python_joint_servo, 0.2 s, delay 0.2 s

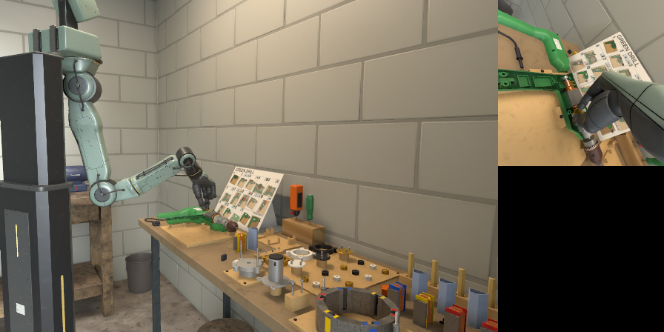R joints 53 4 116 28 -90 -55, 444 -312 115, 5 -18 -98, 99 11 3, 3, tips 20 41 148, 21 72 149, 8 54 76, -14 52 67. Torso joints 755. Base. Camera -816 -1155 431, 89 44 -9, 45 -89 1
arm.servo_j([0.918, 0.076, 2.023, 0.481, -1.572, -0.959])
arm.gripper.move(0.003)
arm.move_thumb(0.020, 0.041, 0.148)
arm.move_index(0.021, 0.072, 0.149)
arm.move_middle(0.008, 0.054, 0.076)
arm.move_ring(-0.014, 0.052, 0.067)
torso.move(0.755)
base.move(0.000, 0.000, 0.000)

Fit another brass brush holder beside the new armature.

arm.servo_j([0.885, 0.154, 1.926, 0.606, -1.685, -1.158])
arm.gripper.move(0.000)
arm.move_thumb(0.021, 0.050, 0.145)
arm.move_index(0.023, 0.064, 0.147)
